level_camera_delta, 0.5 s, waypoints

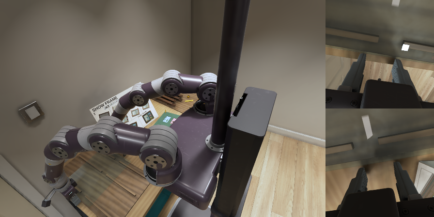R -337 845 707, 0 100 0, -83 0 56, 50. L -526 844 425, -1 100 0, 83 1 -56, 50. Base. Camera 870, -6 60 80, 100 9 0

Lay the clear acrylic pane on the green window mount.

R496500494 L503500506 B500500500
